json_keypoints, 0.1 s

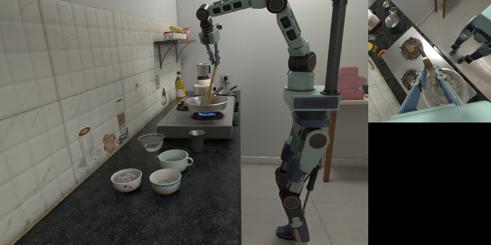R 490 -33 394, -14 -41 -90, -89 45 -6, 20. Base. Camera 333 1489 501, 22 -93 -29, -97 -21 -6
{"arm": {"points": [507.3, 16.1, 501.9, 508.3, -42.0, 395.0, 472.4, -24.1, 392.5]}, "base": [0.0, 0.0, 0.000]}

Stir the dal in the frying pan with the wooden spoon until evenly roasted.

{"arm": {"points": [522.7, 17.7, 497.4, 527.2, -34.8, 389.1, 509.1, -26.8, 386.3]}, "base": [0.0, 0.1, 0.000]}
